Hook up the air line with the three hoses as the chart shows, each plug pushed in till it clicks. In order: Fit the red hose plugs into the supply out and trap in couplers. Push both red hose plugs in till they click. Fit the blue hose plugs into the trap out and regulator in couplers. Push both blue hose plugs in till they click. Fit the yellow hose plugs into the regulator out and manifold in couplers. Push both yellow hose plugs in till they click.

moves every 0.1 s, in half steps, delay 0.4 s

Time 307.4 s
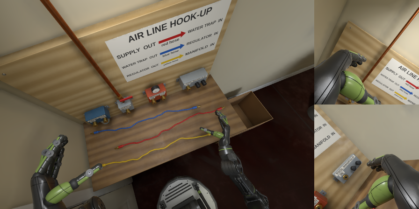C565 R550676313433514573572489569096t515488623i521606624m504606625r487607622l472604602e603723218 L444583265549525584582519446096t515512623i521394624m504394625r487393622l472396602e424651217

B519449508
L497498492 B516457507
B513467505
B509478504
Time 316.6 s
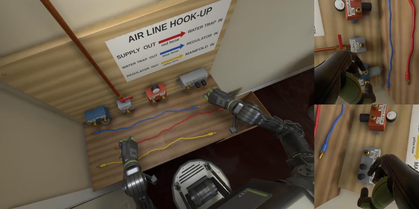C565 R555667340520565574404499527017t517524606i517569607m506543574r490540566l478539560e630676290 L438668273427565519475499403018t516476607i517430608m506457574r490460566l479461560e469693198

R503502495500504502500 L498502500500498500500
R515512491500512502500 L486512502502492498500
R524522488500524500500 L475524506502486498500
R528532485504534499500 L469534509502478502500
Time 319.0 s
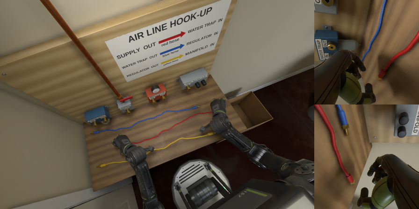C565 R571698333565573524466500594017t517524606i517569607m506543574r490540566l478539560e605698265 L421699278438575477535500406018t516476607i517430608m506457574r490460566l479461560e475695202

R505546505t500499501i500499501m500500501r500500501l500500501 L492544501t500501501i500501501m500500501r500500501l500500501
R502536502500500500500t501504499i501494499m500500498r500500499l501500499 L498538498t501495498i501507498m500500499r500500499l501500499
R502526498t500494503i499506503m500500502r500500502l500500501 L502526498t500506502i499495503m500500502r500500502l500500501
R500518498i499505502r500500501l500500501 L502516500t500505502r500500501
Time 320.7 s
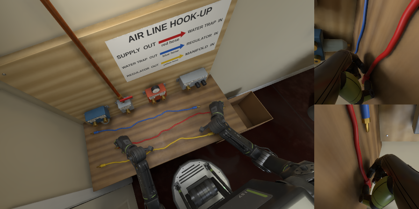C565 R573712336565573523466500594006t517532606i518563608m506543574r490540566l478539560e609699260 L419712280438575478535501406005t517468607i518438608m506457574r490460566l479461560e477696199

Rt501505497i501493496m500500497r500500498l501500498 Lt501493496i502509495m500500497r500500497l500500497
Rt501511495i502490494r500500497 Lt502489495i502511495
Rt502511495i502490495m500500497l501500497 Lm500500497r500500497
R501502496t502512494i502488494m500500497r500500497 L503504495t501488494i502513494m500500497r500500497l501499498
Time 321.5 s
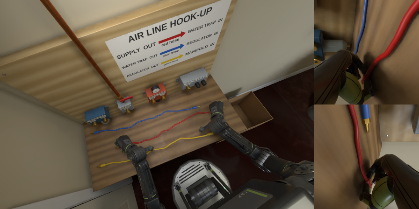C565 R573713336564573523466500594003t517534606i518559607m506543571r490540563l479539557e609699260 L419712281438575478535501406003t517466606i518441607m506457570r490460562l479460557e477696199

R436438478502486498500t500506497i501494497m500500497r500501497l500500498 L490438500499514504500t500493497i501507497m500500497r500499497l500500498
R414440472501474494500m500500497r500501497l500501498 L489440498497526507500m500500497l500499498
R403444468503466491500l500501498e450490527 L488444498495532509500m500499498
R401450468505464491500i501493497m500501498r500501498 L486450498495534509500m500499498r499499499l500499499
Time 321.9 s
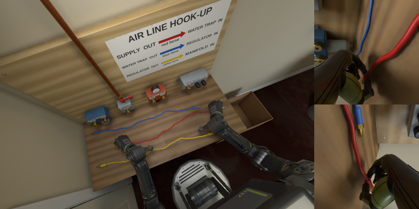C565 R568706335565573524465500594001t518535606i518558608m506544567r490540560l479540554e604699263 L418705280438575478534500406002t518466606i518441608m506457566r490460559l479460554e475695201

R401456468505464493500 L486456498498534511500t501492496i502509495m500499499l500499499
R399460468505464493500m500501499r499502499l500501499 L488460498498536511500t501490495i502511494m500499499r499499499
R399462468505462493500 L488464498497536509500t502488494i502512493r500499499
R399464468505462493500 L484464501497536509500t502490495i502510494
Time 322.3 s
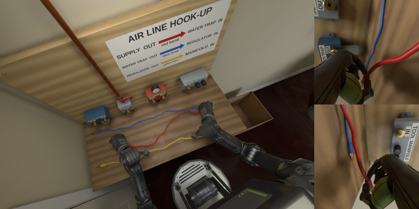C565 R548694329561568540445501583002t517534605i518559608m506544564r490541557l478540552e593697268 L415694281430571490513498401003t517466606i518441608m506456563r490459557l479459552e467692197

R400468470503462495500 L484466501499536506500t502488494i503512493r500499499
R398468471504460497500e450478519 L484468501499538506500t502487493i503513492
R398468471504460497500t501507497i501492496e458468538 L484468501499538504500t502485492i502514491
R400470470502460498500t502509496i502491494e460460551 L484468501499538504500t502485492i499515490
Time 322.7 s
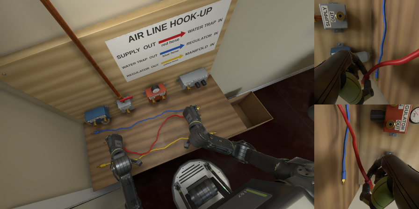C565 R525686323552563558424502565002t517534605i518559608m506545563r490543556l478541551e581694270 L412686282425566508486496401003t517466606i518441608m506455562r490458556l478458551e457687190

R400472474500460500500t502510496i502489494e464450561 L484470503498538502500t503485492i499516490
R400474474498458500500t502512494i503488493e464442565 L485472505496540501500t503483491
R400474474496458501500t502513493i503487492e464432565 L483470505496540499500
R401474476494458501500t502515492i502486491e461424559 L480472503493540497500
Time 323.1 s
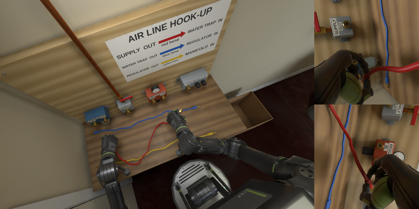C565 R502679318534560572409503541002t517534605i518558608m506545563r490543556l478541551e571688277 L408679283427563528459494409003t517466606i518441608m506455562r490457556l478458551e447679184

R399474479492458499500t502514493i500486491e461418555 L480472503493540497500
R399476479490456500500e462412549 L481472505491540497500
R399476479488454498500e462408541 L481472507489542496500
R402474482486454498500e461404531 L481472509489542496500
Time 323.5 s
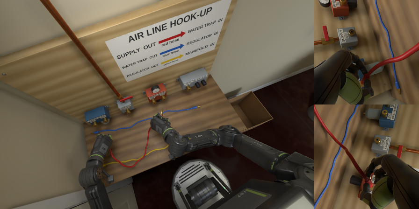C565 R479673313512561578401504512001t517535605i519558607m506545563r490543556l478541551e562674290 L404674285438564545435491425003t518466607i518442608m506455562r490457556l478458551e439669183

R417478488488460498500e467412522 L485478509489538496500
R436482493489466498500e474426513 L487480508489530498500
R457488495492476499500e481448505 L493484507492522499500t502485492i503515491
R473490498494486501500e486468500 L497490507494512499500t502490495i502510494
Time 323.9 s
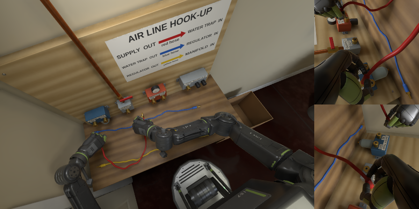C565 R455669308489567573402507479001t517535605i518558607m506545563r490543556l478541551e554654299 L399669287456570557415488449003t518466607i518442608m506455562r490457556l478458551e434660191

R488492500 L500494502t501492496i501508495
Rt503512494i503487492 L502494500500502500500
R504496499498498502500t502508497i502492495r500501499
R504498499t502505498i501494497
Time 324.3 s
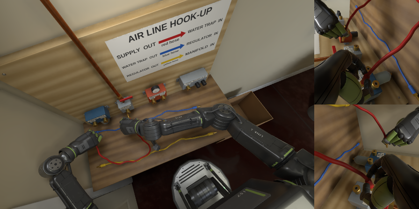C565 R443666307477571567408506462001t517535605i518558607m506545563r490543556l478541551e549642300 L397667289467574559407487465003t518466607i518442608m506455562r490457556l478458551e431653200

R504498499498500500500
hold
hold
hold
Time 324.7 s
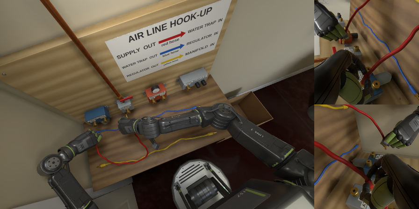C565 R443666307475571566408505460002t518535605i519558608m506545563r490543555l478542551e549642300 L397666289468574559407487466003t518466606i518442608m506455562r490457556l478458551e431653201

hold
L506496499
R506498501
hold
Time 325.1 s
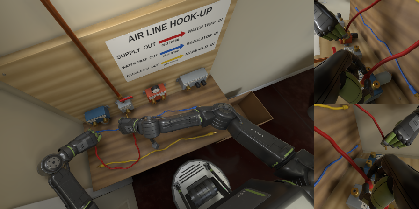C565 R443666307476572565408505460002t518534606i518558608m506545563r490543555l478542551e549642300 L397666289468574559407487466003t518466606i518442608m506455562r490457556l478458551e431653201

hold
hold
R502514500498500498500e496494499 L504514499496500499500
R502532500493500495500e498490500 L504532499489500498500
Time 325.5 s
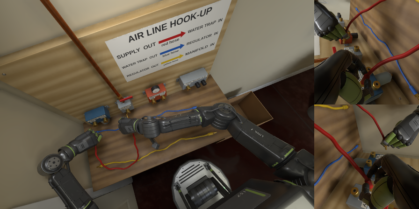C565 R443666307476572565408505460002t518534606i518558608m506545563r490543555l478542551e549642301 L397666289468574559407487466003t518466606i518442608m506455562r490457556l478458551e431653201

R503542506487500494500e496488501 L503542504483500495500
R503542508483500495500e496488501 L499542508478498492500
R502534510483500495500t500507498i501492496e493492497 L500534510481498493500i502509495
R502526510485500494500t500506498i501493496e493494495 L502526510483500495500i502508496
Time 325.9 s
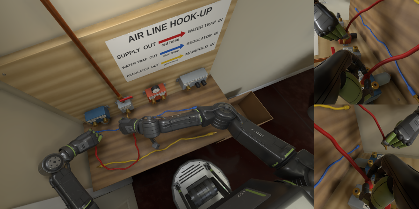C565 R443670307477573564408506460002t518534606i518558608m506545563r490543555l478542551e549641301 L397670289469576557407487466003t518466606i518442608m506455562r490457556l478458551e432653202

R499518508e491494493 L501518508489500496500
R500514510496500499500e493492495 L499512508494500499500t500492497
Re491496495 L501506504
R504500501
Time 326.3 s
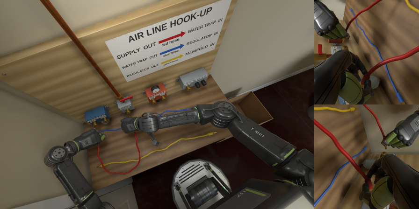C565 R443678309480581554409505460003t518534606i518558608m506545563r490543555l478542551e549639301 L397679291473585545406487468003t518466606i519442608m506455562r490457556l478458551e433650210

hold
R504498499 L504496499
L502496502
R501498506507502503500 L501492506500496500500
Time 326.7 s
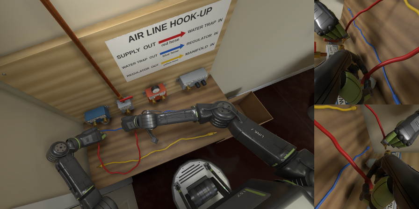C565 R442680310481583553409505460003t517534606i518558608m506545563r490543555l478542551e548638301 L396681292474587543406487468003t517466607i519441608m506455562r490457556l478458551e433649212

R498498511513504504500 L498488511502494500500
R498498512511504504500 L496490513502494500500
R498498514 L496492515
R498498514 L498494512
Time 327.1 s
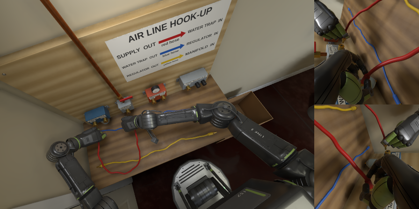C565 R442680311480582555408505460003t517534606i518558608m506545563r490543555l478542551e548638301 L396681292473586542407487467003t517466607i519441609m506455562r490457556l478458551e433649213

R500496510 L500496510
R501496506
Lt502491496i501510494
Lt502489495i501512493
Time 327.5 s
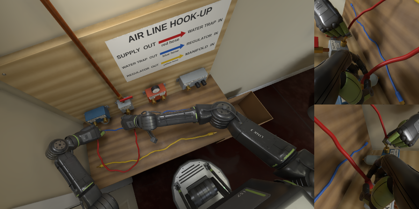C565 R441681314480579559408505462003t517534606i518558608m506545563r490543555l478542551e547638300 L394680296472586542407488464003t517466607i519441609m506455562r490457556l478458551e434646217

Lt502488494i502513492
Rt501509496i502491495 L503496504t503485492i504515490
R503498504t501511495i502490494 L503496506t503484491i504516489
R501498508t502512494i503488493 L504498510
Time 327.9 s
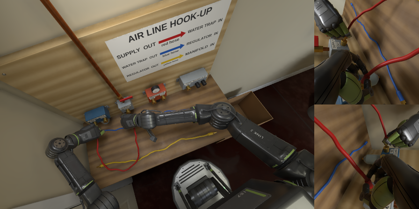C565 R440680315480579559408505462003t517534606i518558607m506545563r490543555l478542551e547638300 L394680296472586542407488465003t517466607i518441608m506455562r490457556l478458551e434645218

R501498508t502514493i503487492
R501498508t502515493i501486492 L499496508
Ri498486491 L499496508
R499498508t502514494i503486492 L499496506
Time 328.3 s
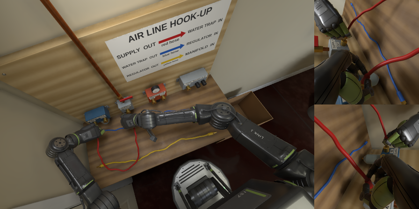C565 R440680315480579559408505462002t518535605i520558607m506545563r490543555l478542551e547638300 L394680297473586542407488465003t519466606i518441608m506455562r490457556l478458551e434645219

R502498512 L501496506
R502498512 L501496506
R502498510 L499494506
L499494506
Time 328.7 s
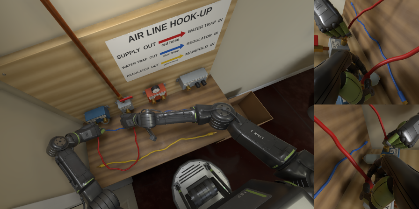C565 R440681315480579558408505462001t518535605i519558607m506545563r490543555l478542551e547638299 L394680298473586542407488465003t519466606i518442608m506455562r490457556l478458551e435644220

R503496506
hold
hold
hold
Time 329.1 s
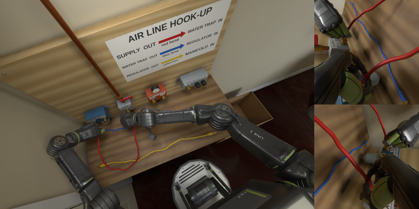C565 R440681316480579559408505462001t518535605i518558607m506545563r490543555l478542551e546638299 L394680298473586542407488465003t520466606i518442608m506455562r490457556l478458551e435643221

Lt499484492
hold
L504494499
L505494495
L505494493
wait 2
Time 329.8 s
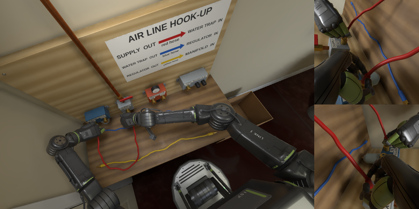C565 R440681316480579559408505462001t518535605i518558607m506545563r490543555l478542551e546638299 L394680298472586542407488465003t520466606i518442608m506455562r490457556l478458551e435644221

R507496505t501512495i502488493 L506496499t500486493i503515491
R507494503t500505498i501494497 L504498499t500494497i501507496
Rt500499500i500501500 L504498499t500501500i500499500
R504494501t501497500i500502500 Lt500503501i499497500
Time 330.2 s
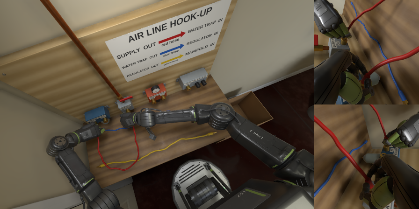C565 R440681316480579558408505462001t518535605i518558607m506545563r490543555l478542551e546638299 L394680298472586543407488464003t519466607i518441608m506455562r490457556l478458551e435645219

R507496493i500502500 L507498493t500504501
R508496485t500498500 L509500484
R510496474 L512500476t500501499
R511496472 L512498474t500499499i500499499m500501505r500502504l501502503
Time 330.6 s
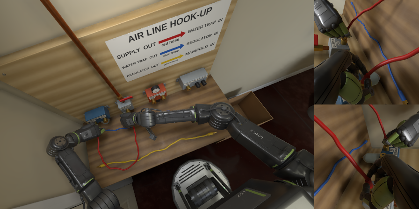C565 R440680316480579559408505462003t518534605i518560608m506545563r490543555l478542551e547638299 L394680298472586543407488464004t519467607i518441609m506455562r490457556l478458551e435644220

R509498480t500501500i500501500m500499504r500498504l500499503 L509498482t499499499m500502507r500501503l500501503
Rt500500501m500498507r500499503 Lm500501508r500502507l501502505
R504498499m500498508r500498507l501498506 L504498499t499499500m500500506r500501504l500501503
Rm500500506r500499504 Lm500500505
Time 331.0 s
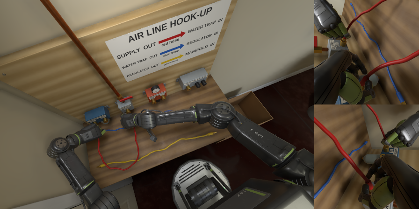C565 R441680313480578559408505462006t518532605i518561608m506545563r490543555l478542551e548638300 L395680295472586542407488464008t519470607i518438609m506455562r490457556l478458551e434649214

Rt499505500i500495500m500501505r500499507l501499506 Lt500495500i501505500r500500504l500501504
Lm500500502
Rl500500502
Rt500502500i501495500 Lt500498500i500505500
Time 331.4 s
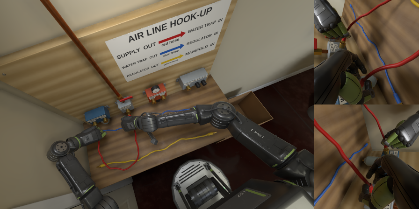C565 R441680312480579559408505462005t518532606i518562608m506543570r490541561l478540555e548638300 L396681293472586542407488464007t518469606i518437608m506456571r490460562l479460556e434649213

Li500505500
Rt500502500i500495500 Lt500499500
Rt500498500i500494499 Lt500503500i501505500
Rt500498499i500496499 Li501506499
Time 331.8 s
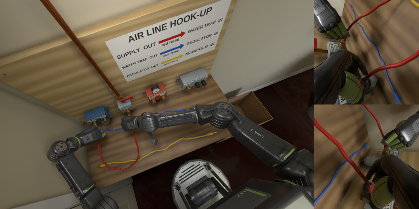C565 R441680312480579559408505462000t517536606i518558608m506544574r490541566l479539560e548638300 L396681293472586542407488464000t518464607i519442608m506457574r490460566l478461560e434649213

Rt501508496i502492495m500500499r500500499l501500499
Rt502517491i503487490m500500497r500500497l501500497 Li501506498
Rt502522487i504482486 Lt500495498i501505497
Rm500500497r500500497 Lt501487493i502511492m500500497r500500498l501499498
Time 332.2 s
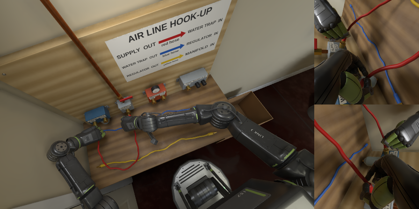C565 R441680311480579559408505462000t517534607i519554609m506544574r490541566l478539560e548638300 L396681293472586542407488464000t518466607i519446609m506457574r490460566l478461560e434649213

Rm500500497r500500497l501500497 Lt502480489i504516487r500500497
Ri504482487m500500497 Lt502479487i504518485m500500497l501500497
Rm500500497r500500497 Li504518486m500500497r500500497l501500497
Rm500500497r500501497l500500498 Lm500500497r500500497
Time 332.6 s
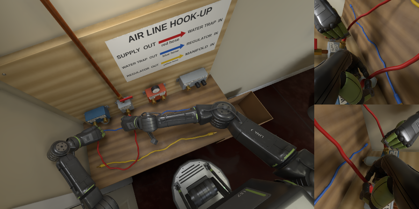C565 R441680312480579559408505462000t518536606i519553608m506544571r490541563l479539557e548638300 L396681293472586542407488464000t518467607i519448609m506457574r490460566l478461560e434649213

Rm500500497l500500498 Lm500500497l500500498
Rm500500497r500501497 Lm500500497r500500497l500500498
Rm500500497l500501498 Lt502479487m500500497l500500498
R502498500m500501498r500501498 L502496500m500500497r500499497l500499498
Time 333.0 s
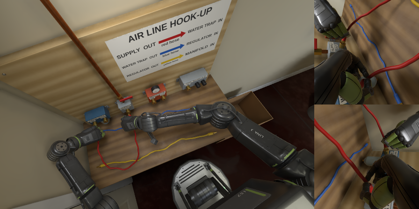C565 R441680312480579559408505462000t518536606i519553608m507544568r490540560l479539554e548638300 L396681293472586542407488464000t518465607i519448608m506456570r490460562l479461556e434649213

R501498506m500501498 L501496506m500500497l500499498
R500498512l500501499 L500498512m500499498r500499498
R499498518r499501499 L499498518m500499498r500499498l500499498
R498498527l500501500 L498498525
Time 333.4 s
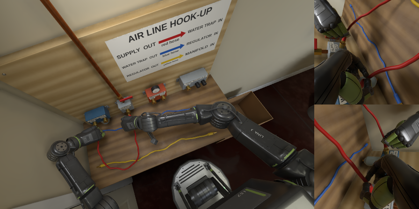C565 R441680312480579559408505462000t518536606i519554608m507544564r490541557l479540552e548638300 L396681293472586542407488464000t518465607i519448609m507456566r490460559l479460554e434649213

R499500531t502519488l500501500 L499498529i504519485r499499499l500499499
R497500533 L497498531r499498499
R498502535i504482488 L497498533
R500502535502502500500 L497498531i504519486r500499500
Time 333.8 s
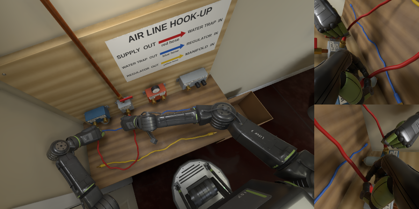C565 R441680312480579558408505462000t518536606i519554608m507545563r490542556l478541551e547638300 L395681294472586542407488464000t518465607i519448608m507455563r490458556l478459551e434647217

R500502535t502519490 L498500527
hold
L498500525
hold
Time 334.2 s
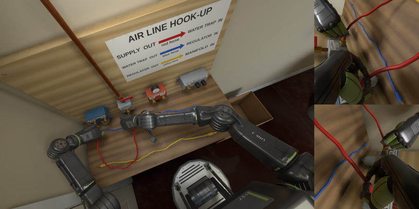C565 R440680313479579558408505461000t518536605i519553607m507545562r490543556l478542551e546638299 L395680296472586542408488464000t519465606i520448608m507455563r490457555l478458551e435644220

R501502528
R502502526 L498498525
R503502518 L501498516
R505502507 L503498506
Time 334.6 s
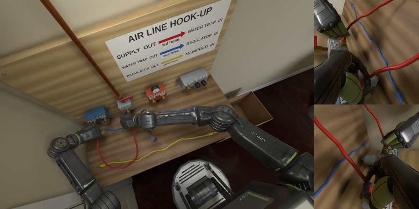C565 R440680314479578559408505461000t518536605i519553607m507545562r490543556l478542551e546638299 L395681296472587542408488464000t519465606i519448608m507455563r490457556l478458551e435644220

R508502499 L506498497
R509500492 L507496493
R507498491e502494502 L507496491
R509498490t502519488 L509496490
hold
